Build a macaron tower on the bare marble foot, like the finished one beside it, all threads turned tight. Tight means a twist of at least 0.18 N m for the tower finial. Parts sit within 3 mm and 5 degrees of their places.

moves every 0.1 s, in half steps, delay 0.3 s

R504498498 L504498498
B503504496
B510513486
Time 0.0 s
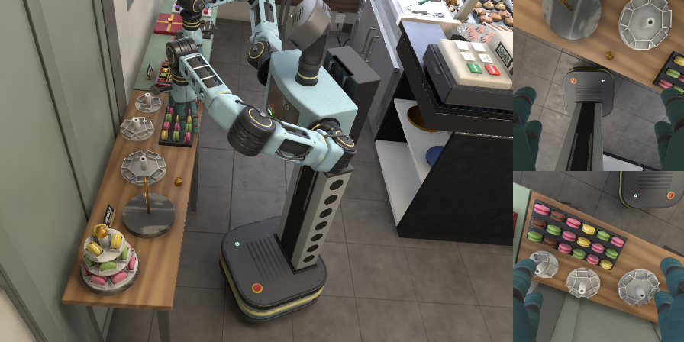C546 R469721585500600500539500408112t519434631i519566631m481566631r481434631e526674635 L472717505500600500461500592112t519566631i519434631m481434631r481566631e520674446

L502500496 B520525472
B530536459
B536543452
R497498492 B538545449
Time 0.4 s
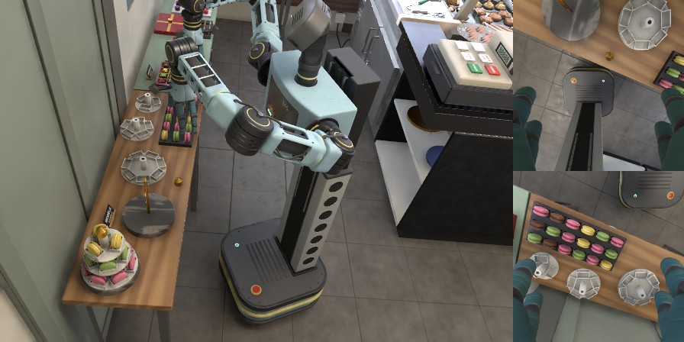C546 R471721584500600499536499407112t519434631i519566631m481566631r481434631e528674631 L470717504500600499464501593112t519566631i519434631m481434631r481566631e515674442

R498500500 B535542452
B530536459
B521526470
B511513484
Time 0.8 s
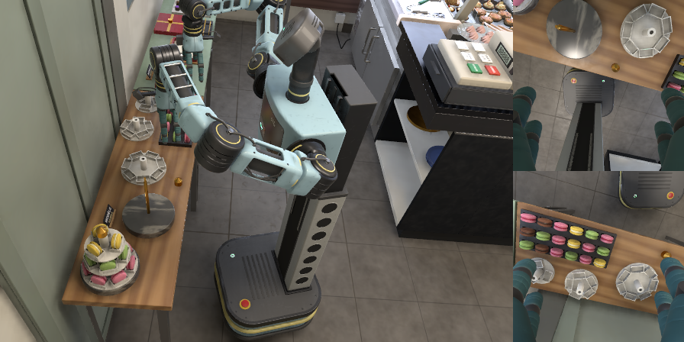C546 R471721573500600500522500403112t519434631i519566631m481566631r481434631e536674614 L459717494500600500478500597112t519566631i519434631m481434631r481566631e497674429

hold
hold
hold
hold
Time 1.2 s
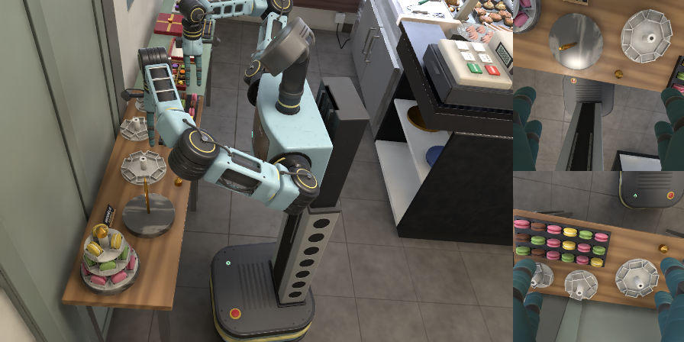C546 R472721570500600500517500401112t519434631i519566631m481566631r481434631e540674607 L455717492500600500483500599112t519566631i519434631m481434631r481566631e489674425

hold
hold
hold
hold
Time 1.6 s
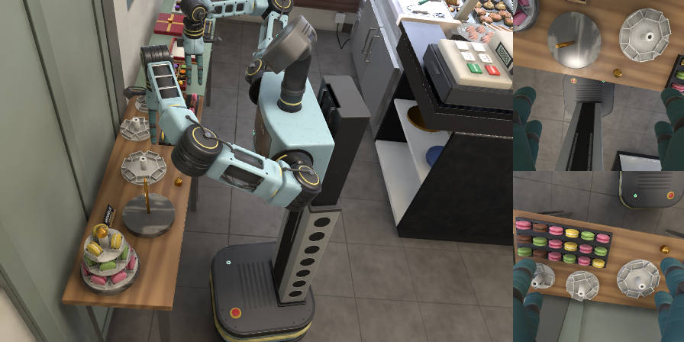C546 R472721572500600500517500401112t519434631i519566631m481566631r481434631e539674608 L456717493500600500483500599112t519566631i519434631m481434631r481566631e489674425

hold
hold
hold
R489512485500498502500t500502500i500498500m500498500r500502500 L506504474500498500500t500498500i500502500m500502500r500497500
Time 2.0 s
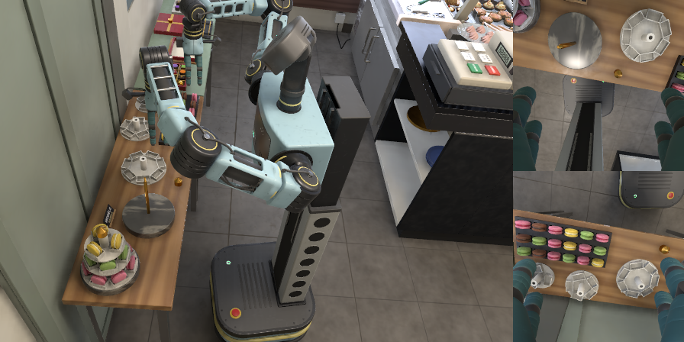C546 R472721572500600500517500401112t519434631i519566631m481566631r481434631e539674607 L456717493500600500483500599112t519566631i519434631m481434631r481566631e489674425

R476530474500494504500t500512500i500488500m500488500r500512500 L510510449500494500500t500488500i500512500m500512500r500488500
R459548461497482510500 L515520409500484498500t500488500i500512500m500512500r500488500
R448560450497468516500t500511500i500489500m500489500r500511500 L520526377502470496500t500489500i500511500m500511500r500489500
R444564443492454521500t500511499i500490499m500490499r500510499 L523530361502454494500t500489500i500511500m500511500r500489500
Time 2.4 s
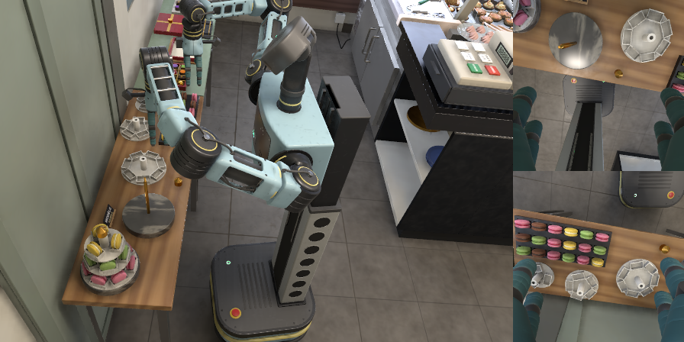C546 R471723570500600500518500402109t519438631i519563632m481563632r481437632e537675608 L456718491500600500482500598109t519563631i519437631m481437631r481563631e489674422

R446566444490444527500t500511500i500489500m500489500r500511500 L525530358503440492500t500489500i500511500m500511500r500489500
R450564444486440529500t500511500i500489500m500489500r500511500 L525530362503434490500t500489500i500511500m500511500r500489500
R454564446484438531500t500512500i500488500m500488500r500512500 L525530364503430490500t500499500i500502500m500502500r500498500
R456564444482438529500t500512500i500489500m500489500r500511500 L523530365505428492500t500491499i500514499m500514499r500485499e571522393
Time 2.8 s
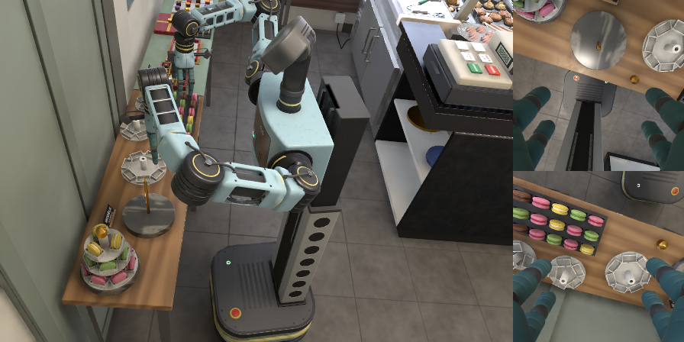C546 R461733562491599495538499408080t519453631i519549631m481549631r481451631e528681610 L459722470502600502462499592080t519547631i519451632m481451632r481549631e494677402

R456564444480438527500t500512500i500489500m500489500r500511500 L523530365505428492500t500497500i500504500m500504500r500496500e580522398
R456564442478438524500t500512500i500488500m500488500r500512500 L523530363507428492500
R458564443476438522500t500505500i500488500m500488500r500512500 L523530363507428492500t500501500r500502500
R458566443472438520500t500505500i500495500m500495500r500505500 L523530363506426494500
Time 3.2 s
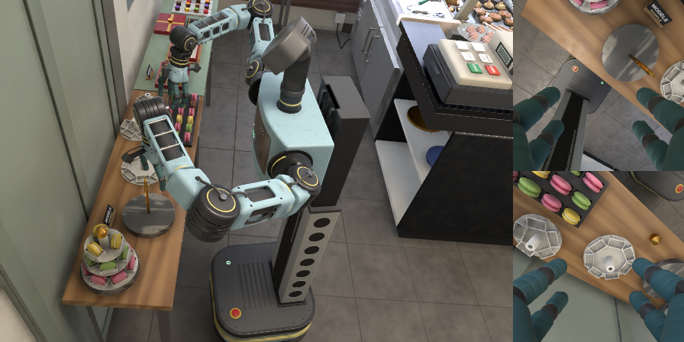C546 R453744553480596481568499426053t519467631i519536631m481536631r481464631e524687612 L463727449505600506429499571061t519539631i519462631m481462631r481538631e505681384

R458566443473438518500t500503500i500494500m500494500r500506500 L523530363506428494500
R456568442471438516500t500506499i500493498m500493498r500507498 L523530365506428496500
R456568442471438514500t500502500i500497500m500497500r500503500 L523530363506428496500
R454568442469440512500i500499500m500499500r500501500 L523530363506428498500
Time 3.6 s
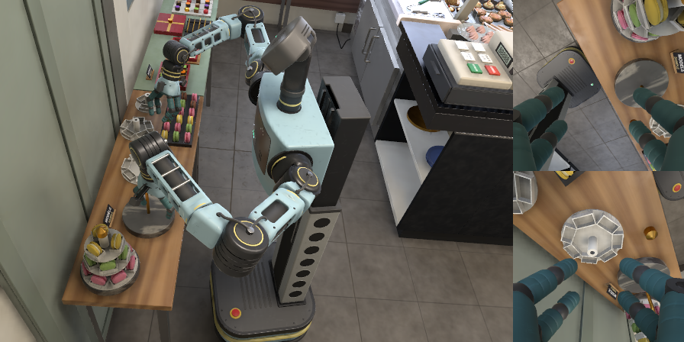C546 R446754543481590460589499454036t519474631i519527632m481527632r481473632e517697612 L466732427504599513407499537063t519540631i519460631m481460631r481540631e520687370

R456570442469442508500 L523530361508428499500
R457576438473450506500 L525532358506436498500
R457580436480460504500 L525532356506446500500
R466576449488476503500 L522528373502464500500
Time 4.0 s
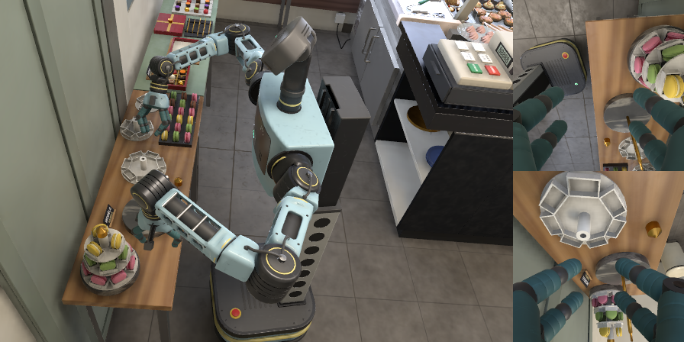C546 R439765534493580441599499487031t519477631i519524631m481524631r481476631e507715608 L469737406499598518400499498063t519540631i519460631m481460631r481540631e538694362

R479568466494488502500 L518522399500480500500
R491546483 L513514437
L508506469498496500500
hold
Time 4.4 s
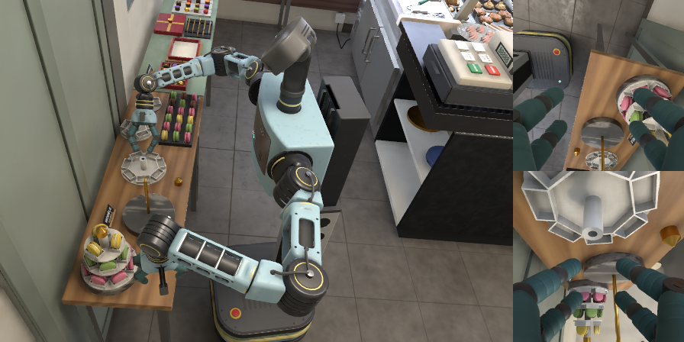C546 R433777525504574433600499505031t519477631i519524631m481524631r481476631e498730599 L472742385494598521403500474063t519540631i519460631m481460631r481540631e550700360

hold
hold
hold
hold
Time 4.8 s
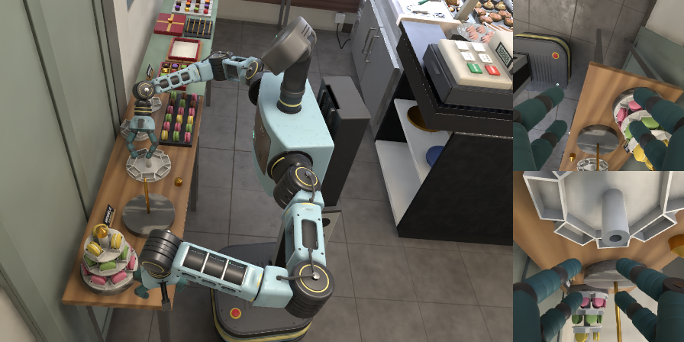C546 R433781524504574433600500505031t519477631i519524631m481524631r481476631e498732598 L473743381494598520404500472063t519540631i519460631m481460631r481540631e552700360

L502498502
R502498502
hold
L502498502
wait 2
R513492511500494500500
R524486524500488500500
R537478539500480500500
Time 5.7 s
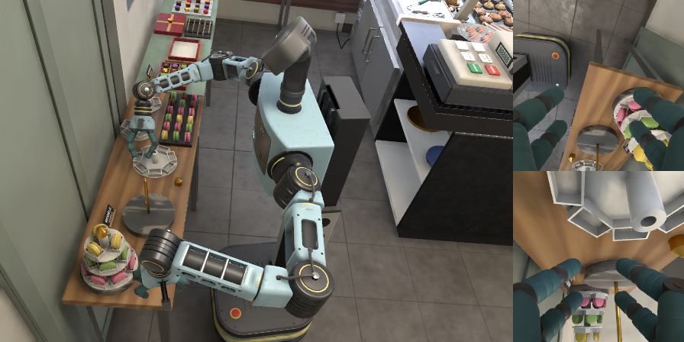C546 R433781524503574433600500505031t519477631i519524631m481524631r481476631e498731598 L473743381494598520404500472063t519540631i519460631m481460631r481540631e551700360

R542476547500474500500
R541480543500474500500
R535492535500480500500
R524510524500488500500
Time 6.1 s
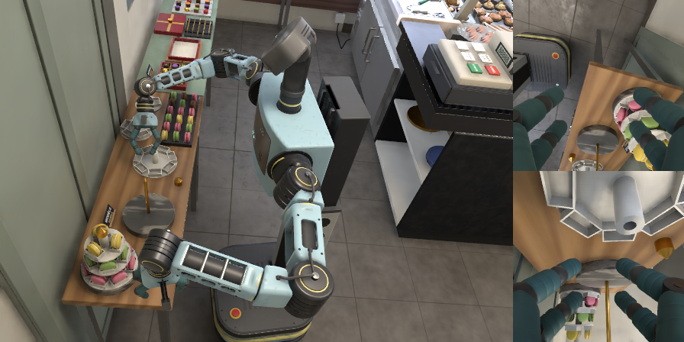C546 R437778529509574434599500514031t519477631i519524631m481524631r481476631e500728601 L473743381494598520404500472063t519540631i519460631m481460631r481540631e551700360

R513526513
R506524506
R504516502
hold
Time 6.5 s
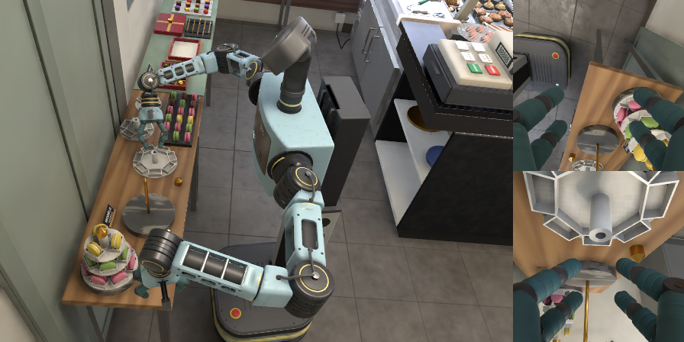C546 R442778534515574435597500522031t519477631i519524631m481524631r481476631e502726603 L473743381494598520404500472063t519540631i519460631m481460631r481540631e551700360

hold
hold
R500518500
R500536500
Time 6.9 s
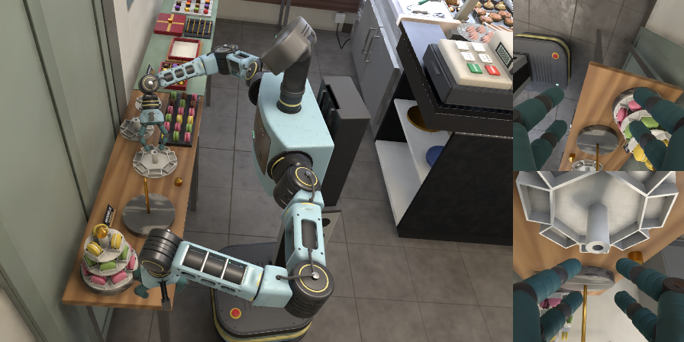C546 R442780534515574435597500523031t519477631i519524631m481524631r481476631e502727603 L473743381494598520404500472063t519540631i519460631m481460631r481540631e551700360

R500548498
R502544498
R502530500
hold
R502504500500500500500
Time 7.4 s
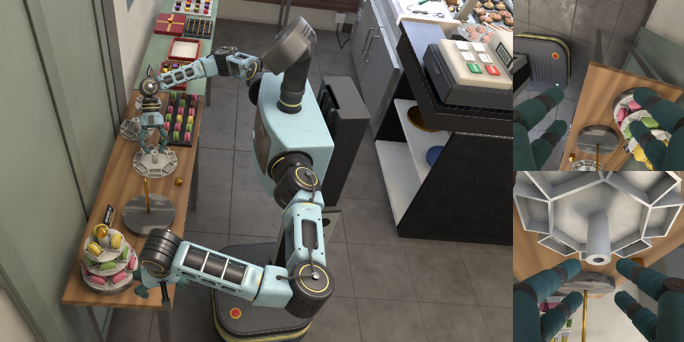C546 R442786534515574435597500523031t519477631i519524631m481524631r481476631e502730601 L473743381494598520404500472063t519540631i519460631m481460631r481540631e551700360

hold
hold
Rt500505500i500495500m500495500r500505500
R502496502
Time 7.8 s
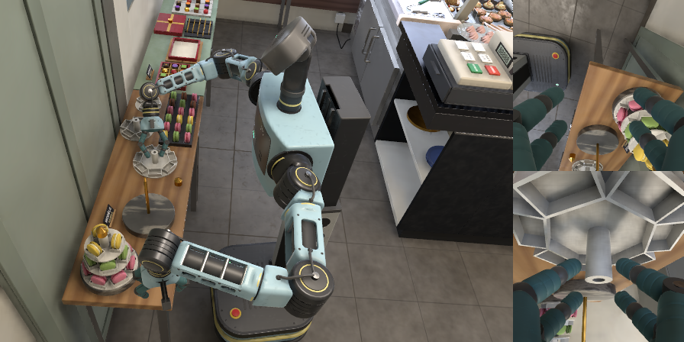C546 R442789534515574435597500523031t519477631i519524631m481524631r481476631e502731601 L473743381494598520404500472063t519540631i519460631m481460631r481540631e551700360

Rt500505500i500495500m500495500r500505500
Rt500506500i500495500m500495500r500505500
R502496500i500495500m500495500r500505500
R502494500t500503499i500496499m500496499r500504499
R502492500t500507497i500487495m500490496r500510496
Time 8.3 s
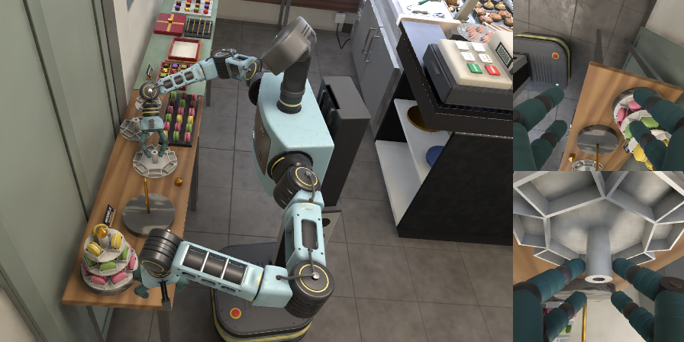C546 R442788534515574435597500523022t519481631i519519631m481519631r481481631e502730601 L473743381494598520404500472063t519540631i519460631m481460631r481540631e551700360

R502490500t500512494i500480491m500484492r500516492
R502478500i500479491m500484493r500516493
R502462496t500512495
R501430482500502500500t500512495i500480491
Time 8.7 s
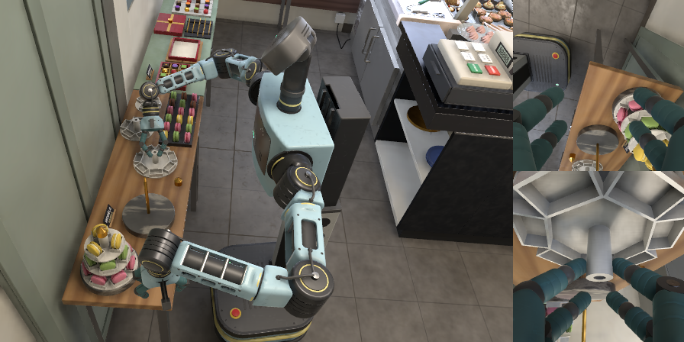C546 R442788534515574435597500523018t519483631i519518631m481512629r481488629e502730601 L473743381494598520404500472063t519540631i519460631m481460631r481540631e551700360

R501404464500504500500
R501382440500512500500
R500374420500518500500
R501372408500524500500
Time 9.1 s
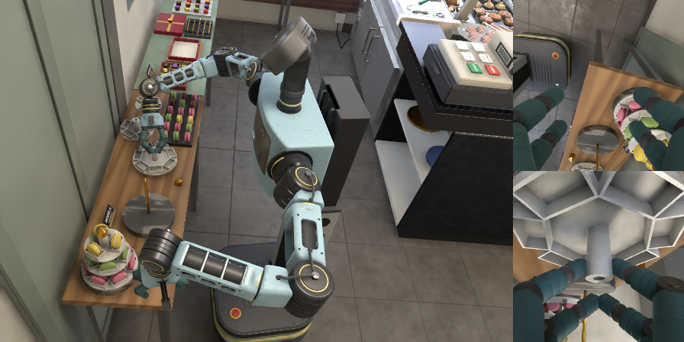C546 R442781532515574435598500522017t519484630i519517631m481506627r481494627e501727602 L473743381494598520404500472063t519540631i519460631m481460631r481540631e551700360

R502374400498526500500
R504376396498528500500
R504380392498530500500
R509388384498530500500
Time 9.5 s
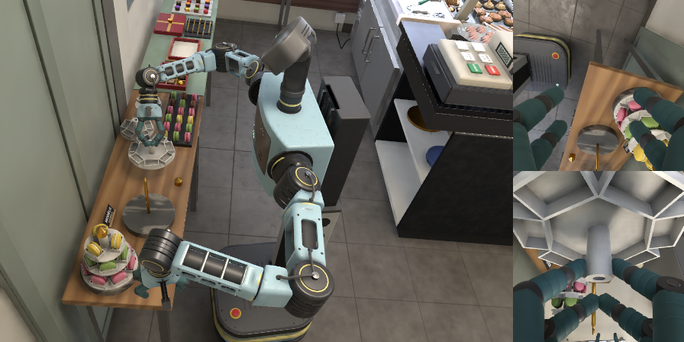C546 R441761520508575434599500512017t519484630i519517631m481506627r481494627e498724601 L473743381494598520404500472063t519540631i519460631m481460631r481540631e551700360

R512398377498530500500
R517418365498528500500
R521440359498526500500
R525466366498522500500
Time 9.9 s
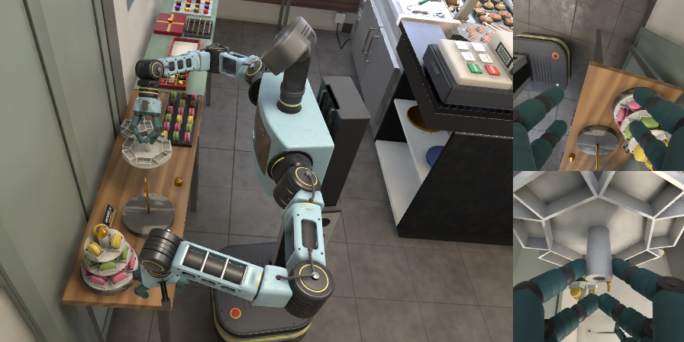C546 R442742502497575434600500496017t519484630i519517631m481506627r481494627e487725594 L473743381494598520404500472063t519540631i519460631m481460631r481540631e551700360

R525488384
R521508415498508500500
R514518449
R508518477
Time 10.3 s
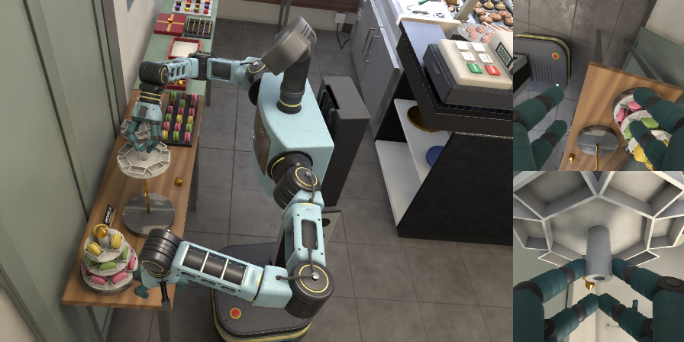C546 R444733480488575435598500482017t519484630i519517631m481506627r481494627e475725578 L473743381494598520404500472063t519540631i519460631m481460631r481540631e551700360

hold
hold
hold
R502500502
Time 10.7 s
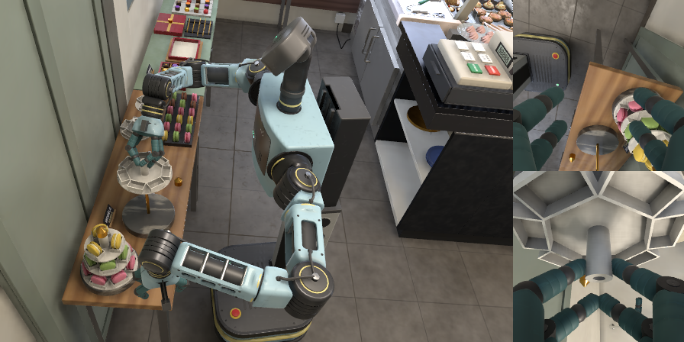C546 R446735470487574435598500480017t519484630i519517631m481506627r481494627e473726573 L473743381494598520404500472063t519540631i519460631m481460631r481540631e552700360

hold
hold
hold
R502500504
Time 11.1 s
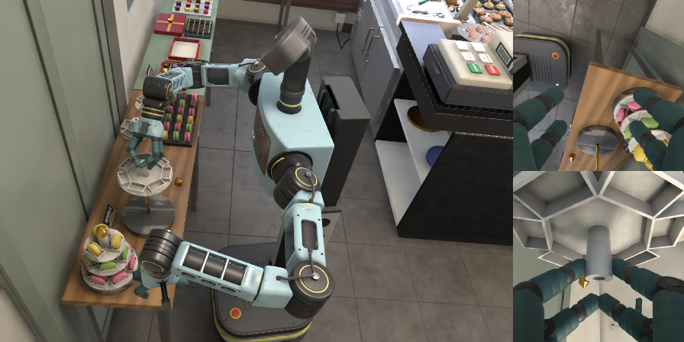C546 R446736470487574434598500480017t519484630i519517631m481506627r481494627e473727573 L473743381494598520404500472063t519540631i519460631m481460631r481540631e552700360

hold
hold
hold
R502500504500502500500
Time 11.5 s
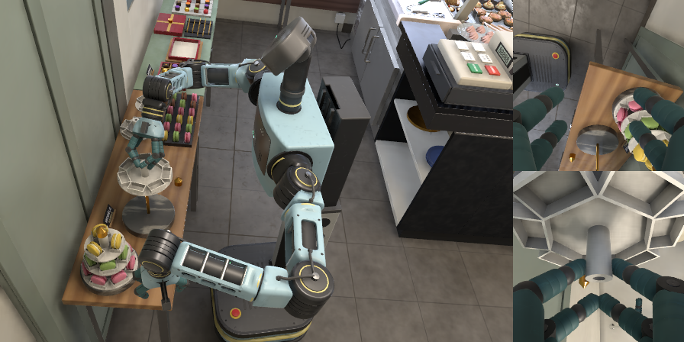C546 R446736470487574434598500480017t519484630i519517631m481506627r481494627e473727573 L473743381494598520404500472063t519540631i519460631m481460631r481540631e552700360

R500502502502510500500
R500506502502520500500
R500510502
R502512502500512502500
R502514502
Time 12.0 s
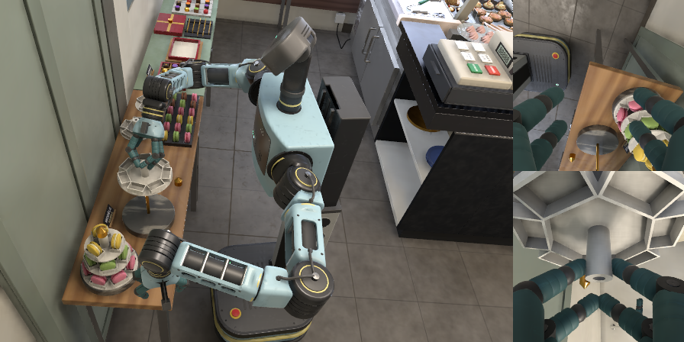C546 R446736470485575435597500477017t519484630i519517631m481506627r481494627e473727573 L473743381494598520404500472063t519540631i519460631m481460631r481540631e552700360

R502514502
R502514502
R502514502
R502514502
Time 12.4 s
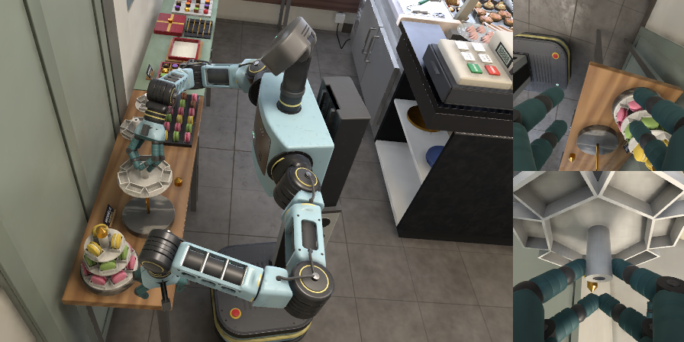C546 R446739470480575436596500471017t519484630i519517631m481506627r481494627e474728574 L473743381494598520404500472063t519540631i519460631m481460631r481540631e552700360

R502512502
R502512504
R502512504
hold
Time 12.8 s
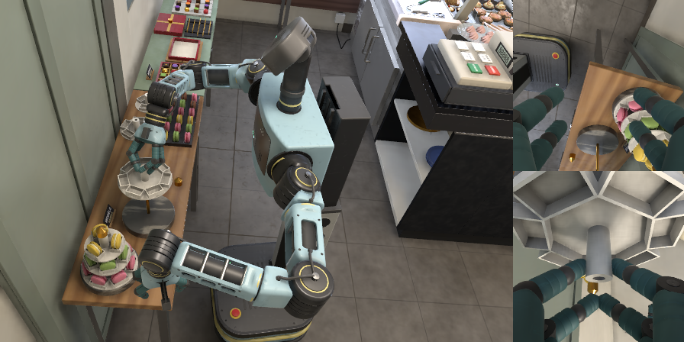C546 R446741470480575436596500471017t519484630i519517631m481506627r481494627e475729574 L473743381494598520404500472063t519540631i519460631m481460631r481540631e552700360

hold
hold
hold
R502514502
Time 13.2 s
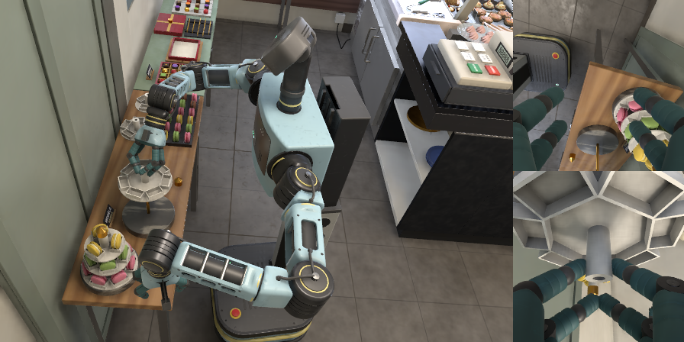C546 R446743470480575436596500471017t519484630i519517631m481506627r481494627e475729575 L473743381494598520404500472063t519540631i519460631m481460631r481540631e552700360

R502532502502500498500
R502558502
R504576502
R504590502
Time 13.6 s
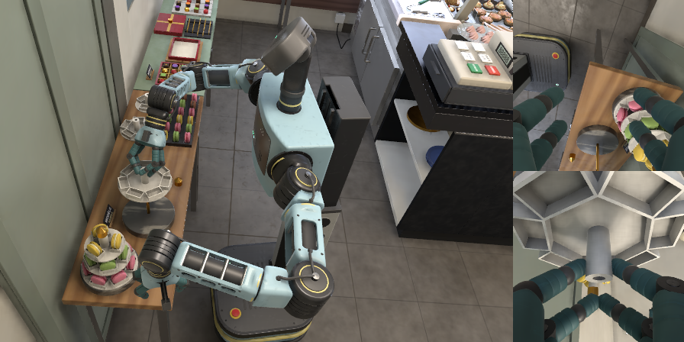C546 R446745470480575437596500471017t519484630i519517631m481506627r481494627e476730575 L473743381494598520404500472063t519540631i519460631m481460631r481540631e552700360

R504600502502500500500
R504604502e522530506
R504604502502500498500
R504598502502500498500
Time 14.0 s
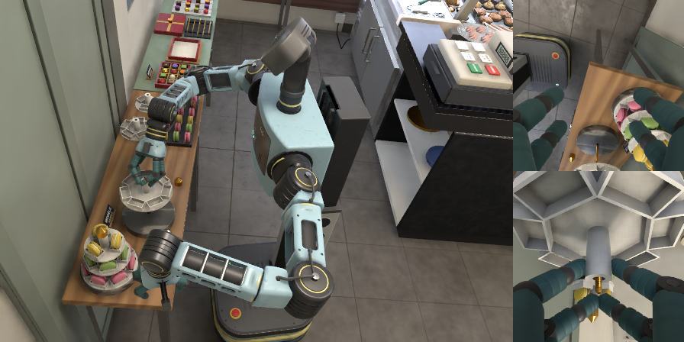C546 R446759470481576437596500471017t519484630i519517630m481506627r481494627e479735576 L473743381494598520404500472063t519540631i519460631m481460631r481540631e552700360

R504586502
R504568502
R504550502
R504530502
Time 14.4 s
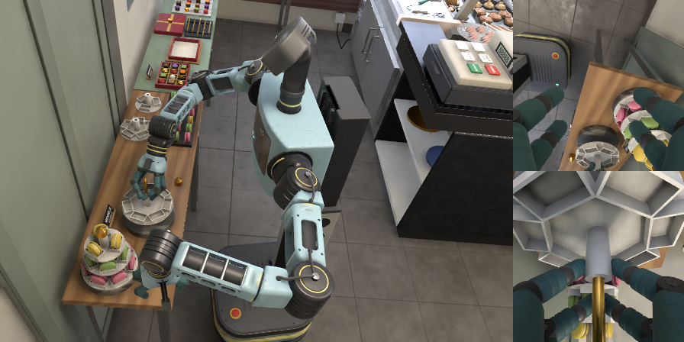C546 R446775470482576438596499471017t518484630i519517630m481506627r481494627e482740576 L473743381494598520404500472063t519540631i519460631m481460631r481540631e552700360

hold
hold
hold
hold
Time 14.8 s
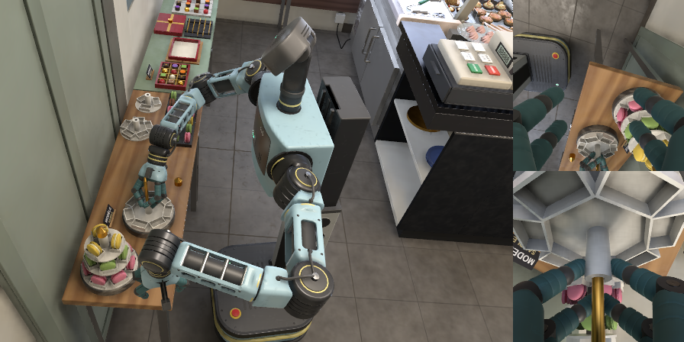C546 R446782470482576438596500471017t518483630i519516630m481506627r481494627e484742576 L473743381494598520404500472063t519540631i519460631m481460631r481540631e552700360

Rt500507498i500490496m500496498r500504498
R504496502t500501500i500501500m500499500r500499500
R504494502t500498500i500502500m500502500r500498500
R504492504t500496500i500504500m500504500r500496500
R507480517i500504500m500504500
R509468533i500502500r500497500
R516456557502500500500i500501500m500506501r500494501
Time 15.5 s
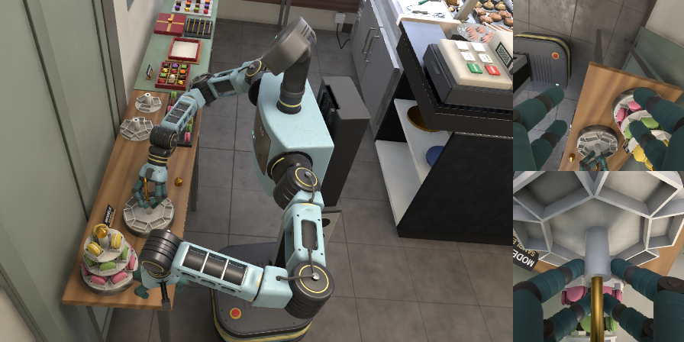C546 R446781470482577438596500471022t518480631i519518630m481508627r481492627e484742576 L473743381494598520404500472063t519540631i519460631m481460631r481540631e552700360

R522452582504498498500i500501500m500509502r500492502
R527462612510494497500m500509503r500491503
R532476635521490494500m500507502
R534492649529486492500m500505502r500495502
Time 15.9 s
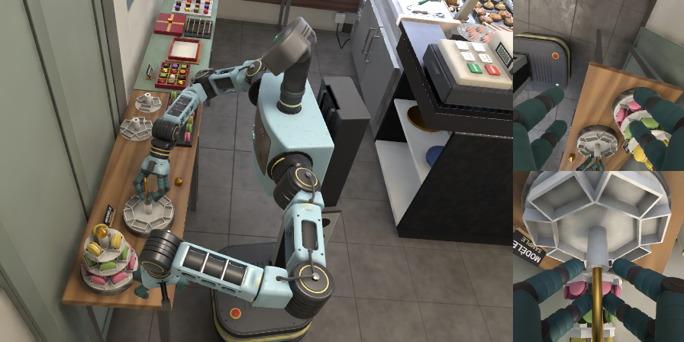C546 R448775477481577439596500471026t518478631i519521630m481514628r481486628e486738583 L473743381494598520404500472063t519540631i519460631m481460631r481540631e551700360

R536500655537484491500t500499500
R536508657541482489500
R538512657543482489500
R536514657545482491500m500501500r500499500
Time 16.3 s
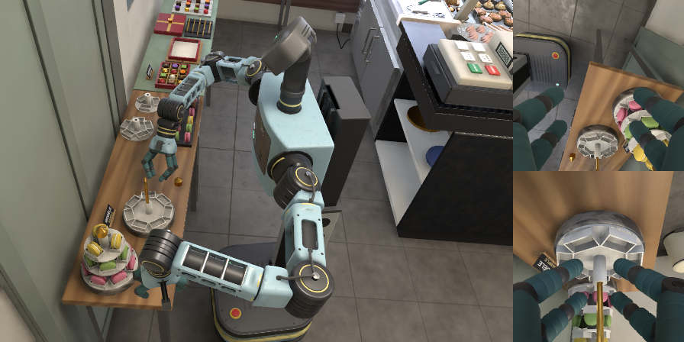C546 R453773500487585449597500477027t518478631i519522631m481521630r481480630e493728597 L473743381494598520404500472063t519540631i519460631m481460631r481540631e551700360

R538516657545482491500
R538516657545482493500
R538518657545482493500
R538518657542482495500
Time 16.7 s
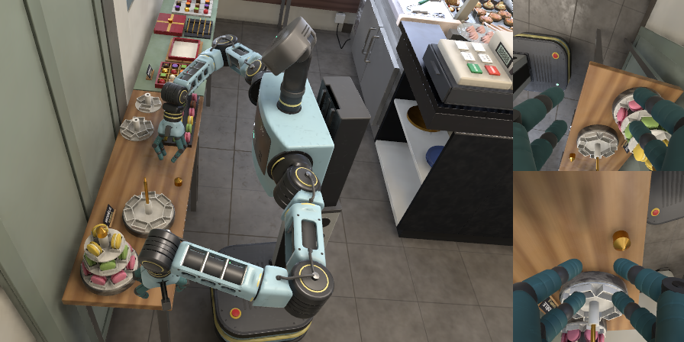C546 R459775526495595469599501486028t518478631i519522631m481522631r481479631e503716607 L473743381494598520404500472063t519540631i519460631m481460631r481540631e551700360

R536520655538484497500
R533522639530488498500
R529526617
R522532582512496499500
